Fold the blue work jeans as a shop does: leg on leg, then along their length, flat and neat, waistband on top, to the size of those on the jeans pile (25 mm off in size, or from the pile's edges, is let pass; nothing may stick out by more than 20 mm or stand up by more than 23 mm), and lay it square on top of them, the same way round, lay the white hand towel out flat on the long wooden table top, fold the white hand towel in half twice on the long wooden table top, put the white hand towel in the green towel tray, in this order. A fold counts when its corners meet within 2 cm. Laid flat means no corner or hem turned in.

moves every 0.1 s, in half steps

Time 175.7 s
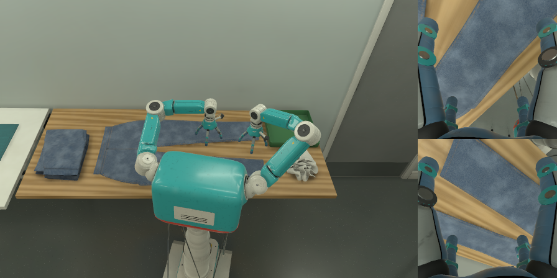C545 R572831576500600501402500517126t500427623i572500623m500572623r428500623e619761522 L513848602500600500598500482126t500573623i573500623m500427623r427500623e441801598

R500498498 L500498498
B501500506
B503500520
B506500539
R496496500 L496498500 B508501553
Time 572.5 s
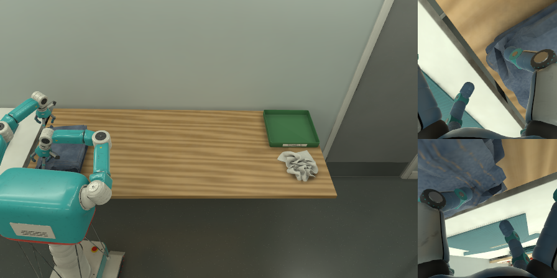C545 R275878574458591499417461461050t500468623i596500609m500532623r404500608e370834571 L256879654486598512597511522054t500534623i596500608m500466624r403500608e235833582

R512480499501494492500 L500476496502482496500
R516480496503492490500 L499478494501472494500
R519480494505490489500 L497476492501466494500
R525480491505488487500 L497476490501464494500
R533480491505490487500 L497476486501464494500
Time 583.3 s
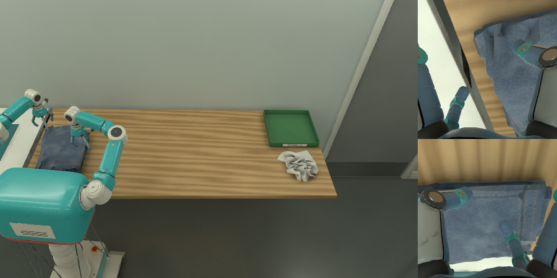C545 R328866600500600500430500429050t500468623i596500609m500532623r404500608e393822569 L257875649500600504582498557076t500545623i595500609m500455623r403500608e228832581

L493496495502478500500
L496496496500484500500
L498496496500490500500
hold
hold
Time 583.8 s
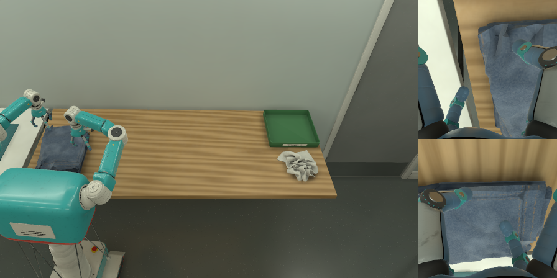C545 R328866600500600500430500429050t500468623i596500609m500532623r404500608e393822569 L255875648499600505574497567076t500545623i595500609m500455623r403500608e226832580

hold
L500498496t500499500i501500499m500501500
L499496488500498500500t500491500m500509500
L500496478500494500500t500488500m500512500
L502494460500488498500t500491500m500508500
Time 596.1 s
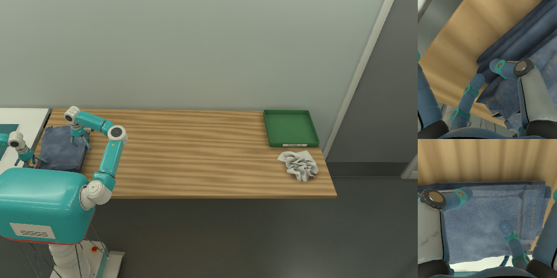C545 R328866600500600500430500429050t500468623i596500609m500532623r404500608e393822569 L258895577512599501496500600013t500513623i596500608m500486623r407500611e184836554

Lt500505502m500495502
L498496498498500502500t500504501
L498490498
L500482498m500498500
L502472498500500504500t500499499m500502499
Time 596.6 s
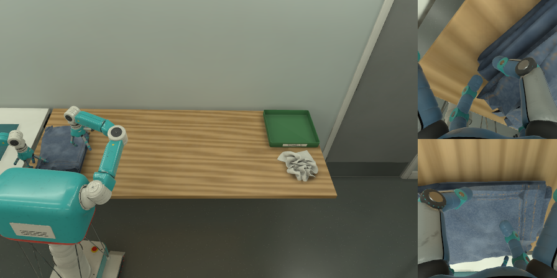C545 R328866600500600500430500429050t500468623i596500609m500532623r404500608e393822569 L258893577511599500496500600022t500518624i596500608m500482625r407500611e184835554

L502468498t500497499m500503499
L504468498
L504470498498500502500
L506470497
L512468497
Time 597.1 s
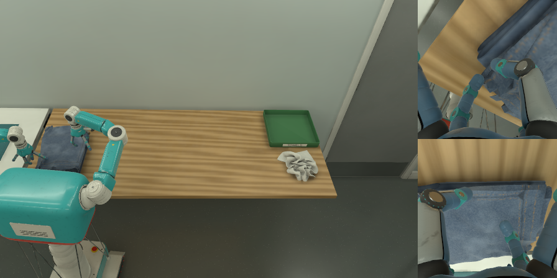C545 R328866600500600500430500429050t500468623i596500609m500532623r404500608e393822569 L259885577508600500496501600016t500515623i596500608m500485624r407500611e185831556

L517468494
L522472496
L526478495
L526484495
L528490495
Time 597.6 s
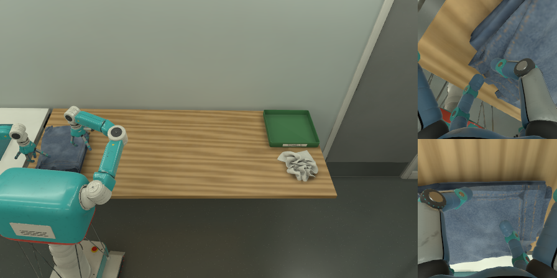C545 R328866600500600500430500429050t500468623i596500609m500532623r404500608e393822569 L265879576508600500496501600016t500515623i596500608m500485624r407500611e190829560

L530496495
L534500496
L534504496
L526506497
L514510497
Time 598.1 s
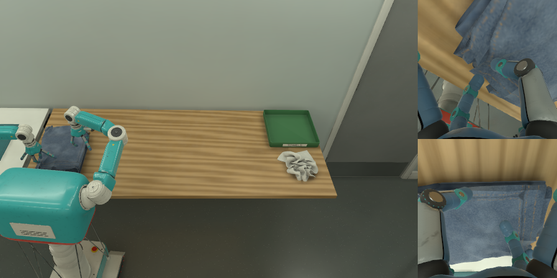C545 R328866600500600500430500429050t500468623i596500609m500532623r404500608e393822569 L273880575508600499496501600016t500515623i596500608m500485624r407500611e197830566

L506514497
L502518498
L498522498
L496526496
L494524499
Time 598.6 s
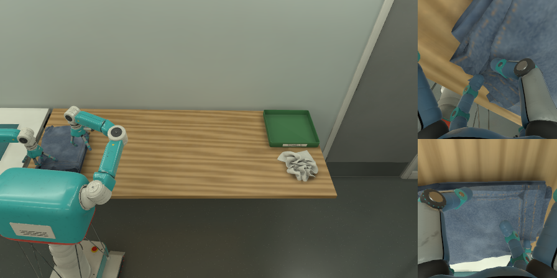C545 R328866600500600500430500429050t500468623i596500609m500532623r404500608e393822569 L273887575508600499496501600016t500515623i596500608m500485624r407500611e197833567

L496518498
L496512498
L498508498
L498504498
hold
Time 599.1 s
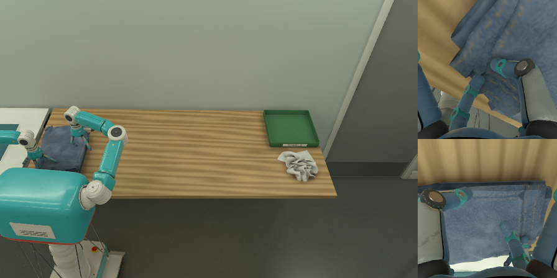C545 R328866600500600500430500429050t500468623i596500609m500532623r404500608e393822569 L272890575508600499496501600016t500515623i596500608m500485623r407500611e196836566

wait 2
L500500498
L498502498m500500499
L498504498
L498504498
L498504498t500500499
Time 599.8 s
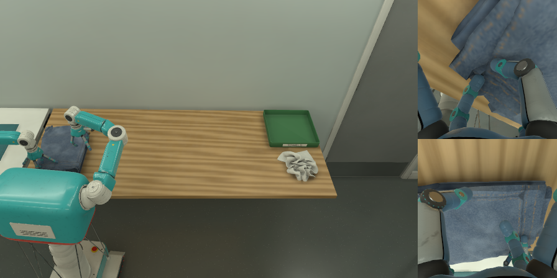C545 R328866600500600500430500429050t500468623i596500609m500532623r404500608e393822569 L272891575508600500496501600015t500514623i596500608m500486622r407500611e196836566

L496504498
L496504498m500500501
L496504496m500501500r497500498
Lt500496499i498500502m500507497r499500499
L496504498t500492496i495500504m500513493r502500502
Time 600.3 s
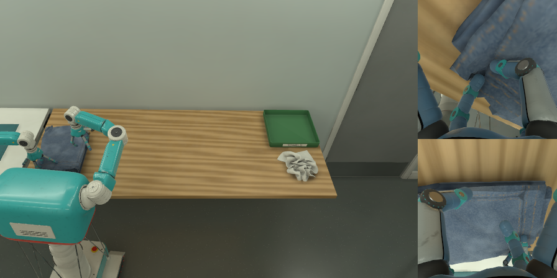C545 R328866600500600500430500429050t500468623i596500609m500532623r404500608e393822569 L271891575508600500497501600013t500513622i596500609m500487622r405500610e195836566

L496504498t500492496i495500504r505500504
L496504498t500496498i495500504m500507496r505500504
Lt500500501i495500504m500499501r505500504
L498502496t500502502i495500504m500496503r505500504
L496502496t500503502i494500504m500495503r505500504
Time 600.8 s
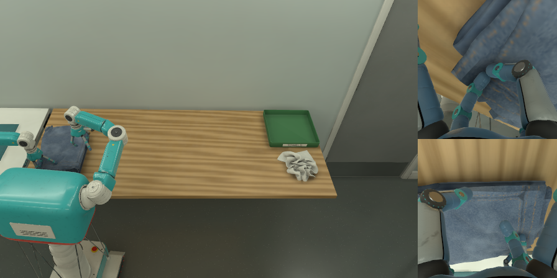C545 R328866600500600500430500429050t500468623i596500609m500532623r404500608e393822569 L271892575508600500497501600000t500507619i589500614m500495618r409500613e195837565

L496504498i494500504m500496503r503500502
L496504498t500503503i497500502m500496503r501500501
L496504496i501500499m500495503r499500499
L496504496t500504503i504500497r497500498
L496506496i506500496r497500497
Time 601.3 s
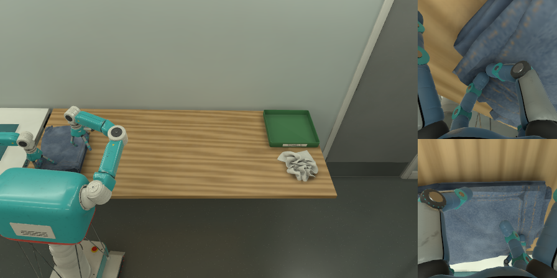C545 R328866600500600500430500429050t500468623i596500609m500532623r404500608e393822569 L270893575509600500497500600000t500507620i585500617m500493620r410500614e194837565

Li506500496r496500497
Lm500495503
Li503500498r496500497
Li502500498
Li502500498
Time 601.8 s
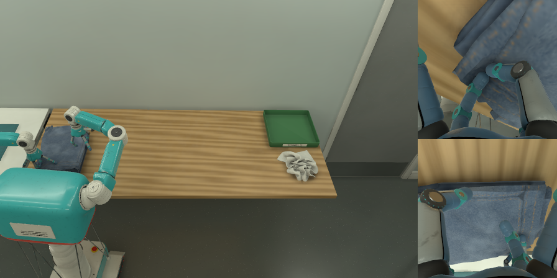C545 R328866600500600500430500429050t500468623i596500609m500532623r404500608e393822569 L270893575509600500497500600000t500507620i592500612m500493620r407500611e194837565

hold
Lr499500499
Li501500499
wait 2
L494506497r498500498
L490506497
L488506497
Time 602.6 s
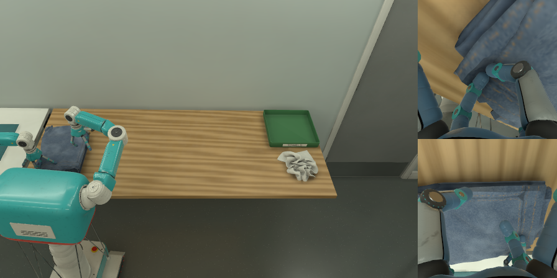C545 R328866600500600500430500429050t500468623i596500609m500532623r404500608e393822569 L270893575509600500497500600000t500507620i594500610m500493620r407500611e194837564

L488506497i501500500
L488506497
L486506497
L486506497
L488506497
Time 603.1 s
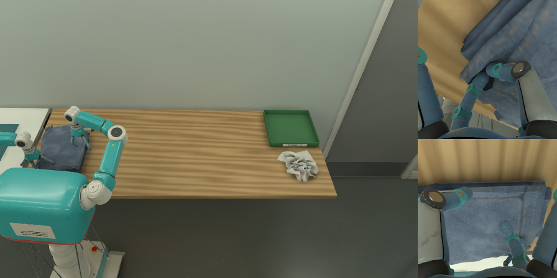C545 R328866600500600500430500429050t500468623i596500609m500532623r404500608e393822569 L267893575509600500497500600001t500508620i595500610m500493620r407500611e192837563

L488504497
L488506497i500500499
L488506497
L490504497i500500499
L490504497i501500500
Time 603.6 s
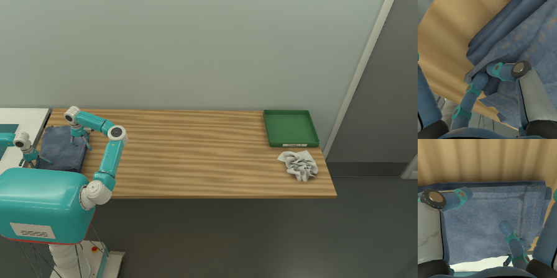C545 R328866600500600500430500429050t500468623i596500609m500532623r404500608e393822569 L265893575509600500497501600003t500509621i594500610m500492621r407500611e190837561

L488504497i501500500
hold
Li499500501
hold
L496502498500498502500
hold
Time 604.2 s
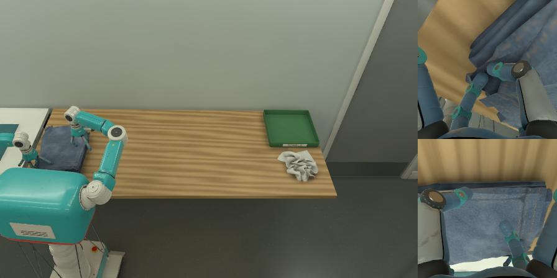C545 R328866600500600500430500429050t500468623i596500609m500532623r404500608e393822569 L264893575509600500496500600003t500509621i595500610m500492621r407500611e189837560

hold
L496494498500500500500i500500499
L494488499
L492476499500500502500i500500499
L492464499i501500500
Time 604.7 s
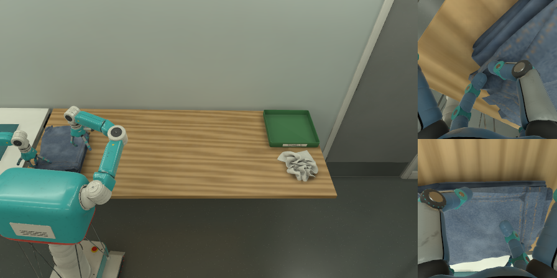C545 R328866600500600500430500429050t500468623i596500609m500532623r404500608e393822569 L263890575508600500496501600008t500511622i594500610m500489622r407500611e188835559

L494458501500504502500i501500500
L494456501500506502500t500504501i501500499m500496501r497500497
L494456503500510504500i501500499
L492460503500514504500
L494464505501518506500
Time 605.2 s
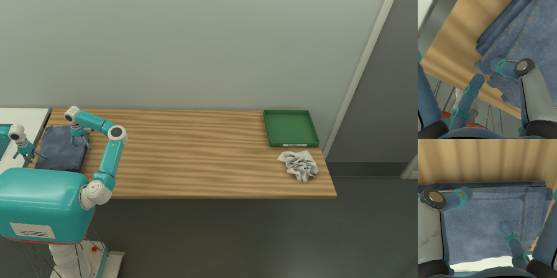C545 R328866600500600500430500429050t500468623i596500609m500532623r404500608e393822569 L261880576505600500505500600016t500515623i596500608m500486623r407500611e188830558

L493466507501518506500
L495470511501516506500
L495474511501514506500
L497480508500514504500
L497486506500512504500
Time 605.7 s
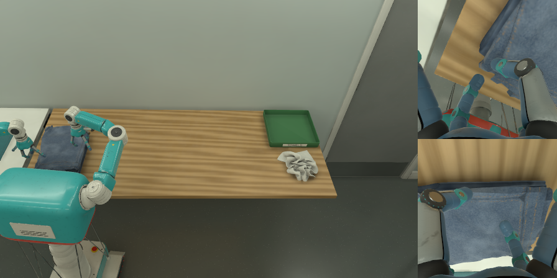C545 R328866600500600500430500429050t500468623i596500609m500532623r404500608e393822569 L260873579500600500519500598016t500515623i596500608m500485623r407500612e190827560

L498492504
L498494504500504502500
hold
hold
hold
R502498502500502500500 L504498496502496500500
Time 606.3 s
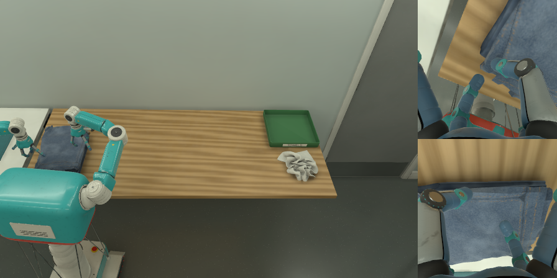C545 R328866600500600500430500429050t500468623i596500609m500532623r404500608e393822569 L259873580499600500522500598016t500515623i596500608m500485623r407500612e191827560

R505498506500504500500 L505498491502490500500
R507498509502506502500 L509496487502484498500
R510496515502508502500 L512496483502476498500
R510496521502510502500 L516498480502470498500
R513498525504512502500 L520498478504466498500
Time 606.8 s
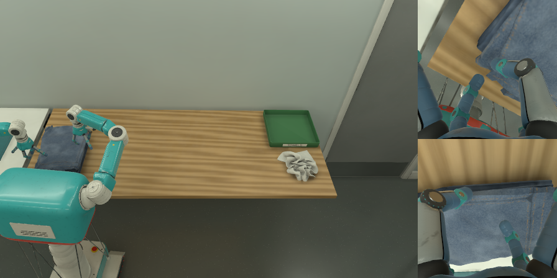C545 R330866604499600501425500434050t500468623i596500609m500532623r404500608e394822569 L262873577500600501505499600016t500515623i596500608m500485623r407500612e192826561

R513500525504514502500 L520498478504462500500
R513498525504514502500 L520498476504462500500
R513498525504514502500 L520500478504462498500
R513498525504514502500 L518500478504462498500e513486507
R511500525502514502500 L518498478504464498500
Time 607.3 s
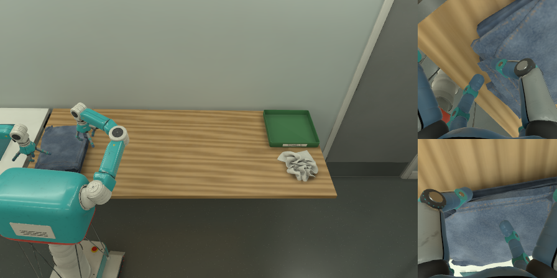C545 R334866611498600504417501444050t500468623i596500609m500532623r404500608e395823569 L267873571500600505470495595016t500515623i596500608m500485623r407500612e195823563

R509500525502514502500 L520498480504464498500
R507500525504512502500 L520500480504462498500
R509500525504512502500 L518500482504462498500
R509500525504514502500 L518500482504464498500
R505500526504514502500 L518500482504464498500
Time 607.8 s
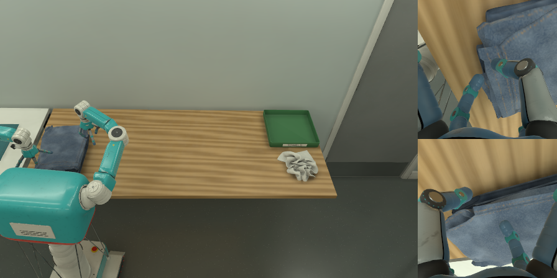C545 R336867619497600507411500455050t500468623i596500609m500532623r404500608e394823569 L272874566500600509439493579016t500515623i596500608m500485623r407500612e200821566

R502500524502512502500 L518500482504464496500
R504498524502512504500 L518500482504466496500
R505500526502510504500 L518502482504466496500
R505502526502510504500 L518502484504466496500
R502502522502510502500 L515502486502470496500
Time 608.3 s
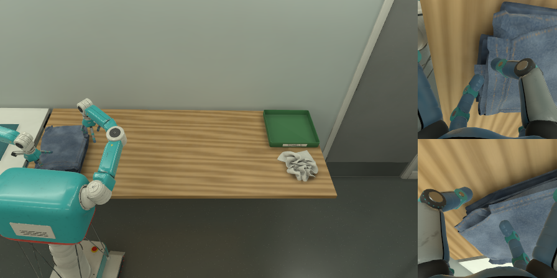C545 R337868626495599509407498464050t500468623i596500609m500532623r404500608e391825570 L277875562500599512417493555016t500515623i596500608m500485623r407500612e207819569

R502502518502508502500 L515504486502476496500e519458494
R501500514502506502500 L515504486502480498500e527398469
R503500512502506502500 L514502484502486500500e541362447
R501500510502504502500 L509500489502488498500e551356426
R501500508500504502500 L504500496502486498500e554374422
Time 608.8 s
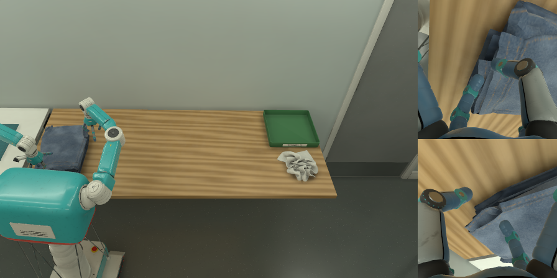C545 R338869631494599511405497470050t500468623i596500609m500532623r404500608e389825571 L281876559500599513408494540016t500515623i596500608m500485623r407500612e216793560

R501500508500504502500 L504498496502486498500e559402429
R501500510502504502500 L506498495502484498500e564420435
R500502516502506502500 L509502493502478496500e592416420
R500504522502510502500 L515506488504472496500e617422409
R502504522502510504500 L517506488504468496500e616444416
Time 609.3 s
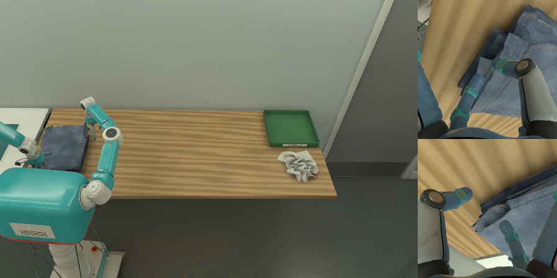C545 R338870635493599512403496476050t500468623i596500609m500532623r404500608e386827571 L283877558500599515402497521016t500515623i596500608m500485623r407500612e238769538

R502504522502510504500 L515506488504470496500e596468434
R498504520502508502500 L511504493504474496500e573482452
R498502516502508502500 L509504493502478498500e555492466
R499500510 L507502493502484498500e538498478
R501500506502504502500 L506502495502490498500e523500488
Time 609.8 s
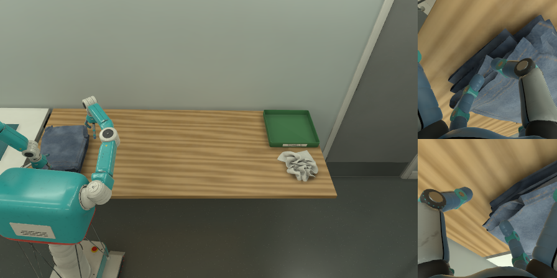C545 R338872640491599514402494483050t500468623i596500609m500532623r404500608e381828571 L286879556499598517400499498016t500515623i596500608m500485623r407500612e256764525

hold
R500498500 L502498498
R500496500
hold
hold
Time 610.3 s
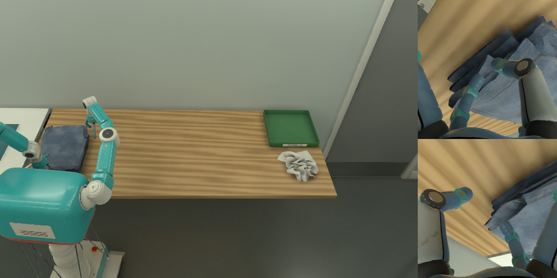C545 R338872640491598515402493484050t500468623i596500609m500532623r404500608e381828571 L286879556499598518400500496016t500515623i596500608m500485623r407500612e257764525

L500500498
L502504496500502500500
L506510495498504502500
L508514495498504502500
L510520495498506500500e536510502
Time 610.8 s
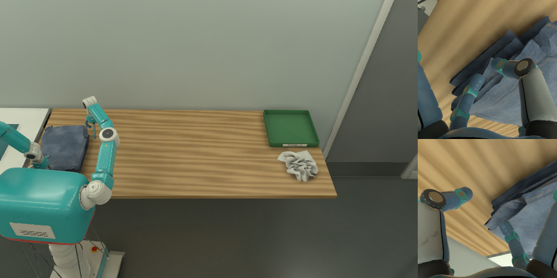C545 R338872640491598515402493484050t500468623i596500609m500532623r404500608e381828571 L287882555499599517400499498016t500515623i596500608m500485623r407500612e260765526

L510524495498506500500e544512499
L510524497498506500500e547514503
L510524497498508500500
L510524499
L508524499500504500500
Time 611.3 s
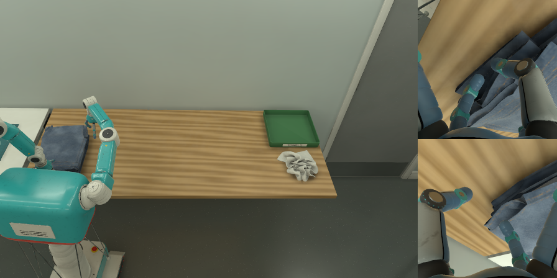C545 R338872640491598515402493484050t500468623i596500609m500532623r404500608e381828571 L290890555499599515400499504016t500515623i596500608m500485623r407500612e272769527

L506518501
L506514503
L504510504e520510500
L502506502e516508496
Le508504497
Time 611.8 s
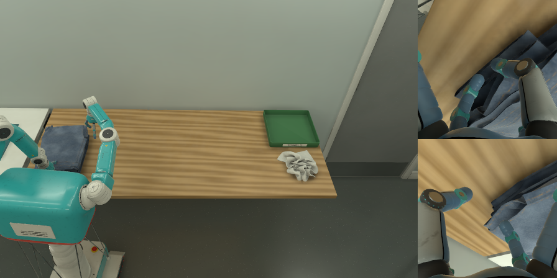C545 R338872640491598515402493484050t500468623i596500609m500532623r404500608e381829571 L291893556499599515400499505016t500515623i596500608m500485623r407500612e277772528

hold
hold
hold
hold
L500498500
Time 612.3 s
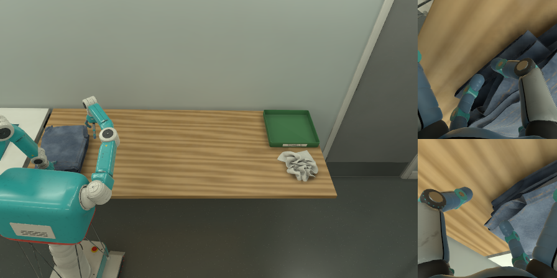C545 R338872640491598515402493484050t500468623i596500609m500532623r404500608e381828571 L291893556499599516400499505016t500515623i596500608m500485623r407500612e278772528

L500498502
L501498506
L499496508
L499496508
L499498510
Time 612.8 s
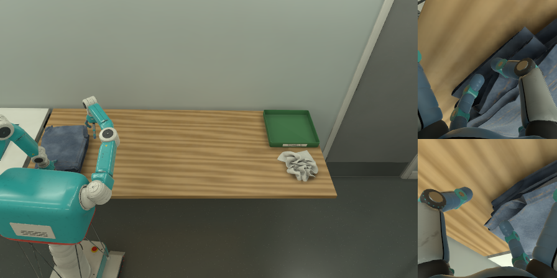C545 R338872640491598515402493484050t500468623i596500609m500532623r404500608e381828571 L291893558499599516400499505016t500515623i596500608m500485623r407500612e277772529

L499498510
L501498510
L501498510
L499498510
L499496510
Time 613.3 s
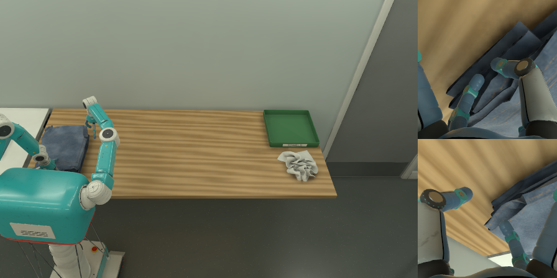C545 R338872640491598515402493484050t500468623i596500609m500532623r404500608e381828571 L291893561499599515400499505016t500515623i596500608m500485623r407500612e276773532

L499496510
L499498510
L499498508
L501496506t500499500
hold
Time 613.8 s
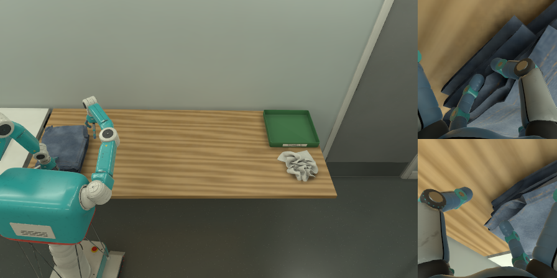C545 R338872640491598515402493484050t500468623i596500609m500532623r404500608e381828571 L291893564499599515400499505016t500514623i596500608m500485623r407500612e275773534

L500498500
L500498500t500500499
hold
hold
Lt500501500
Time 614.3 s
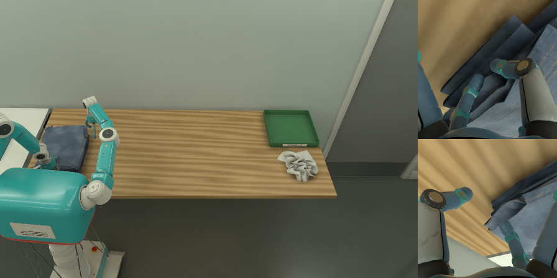C545 R338872640491598515402493484050t500468623i596500609m500532623r404500608e381828571 L291893564499599515400499505015t500514622i596500608m500485623r407500612e275773534

L500498496
L501498492
L501498488t500501501
L500496482500498500500
L500496478
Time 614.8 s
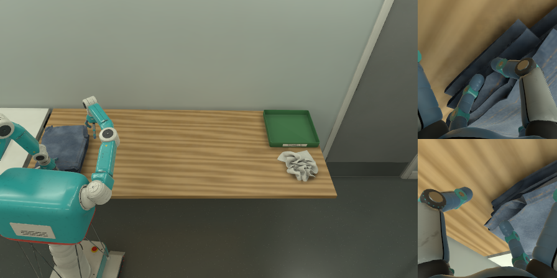C545 R338872640491598515402493484050t500468623i596500609m500532623r404500608e381828571 L291893561499599516400499504017t500516623i596500608m500485623r407500612e276773532

L499496474t500499500
L499494476
L500492480
L498488484
L497482486
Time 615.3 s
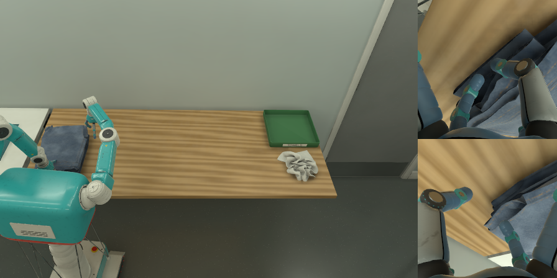C545 R338872640491598515402493484050t500468623i596500609m500532623r404500608e381828571 L291892556499599516400499504016t500515623i596500608m500485623r407500612e276771528

L495478488
L495478492
L496482496
L496486498
hold
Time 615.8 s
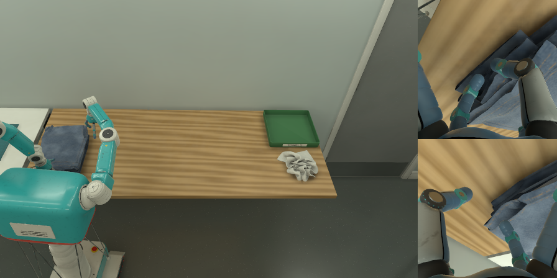C545 R338872640491598515402493484050t500468623i596500609m500532623r404500608e381828571 L290887555499599515400499504016t500515623i596500608m500485623r407500612e271768525

L500494498
hold
hold
L500498498
L502496498
L506492499500502500500
